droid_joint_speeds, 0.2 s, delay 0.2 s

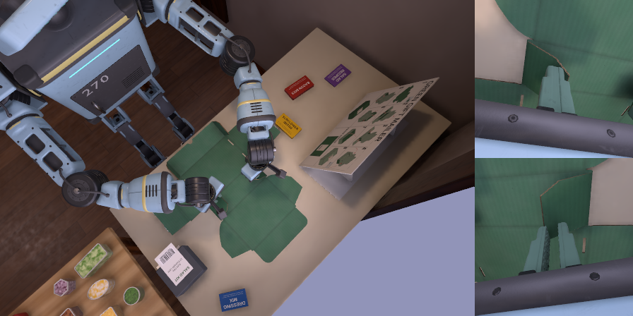R joints 86 6 -81 58 73 -78 41, 566 -12 61, 1 14 -99, 17 -98 -13, 13. L joints 86 18 -78 55 76 -79 37, 604 147 57, 0 -12 -99, 2 -99 12, 0. Torso joints 469. Base. Camera 808 -20 1049, -28 16 -95, 68 73 -9

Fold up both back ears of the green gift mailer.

[0.02, 0.15, -0.23, 0.51, 0.05, 0.17, -0.93, 0.63, 0.04, -0.24, -0.02, -0.65, -0.05, 0.04, -0.38, 1.00, -0.002, 0.000, 0.000, 0.00]
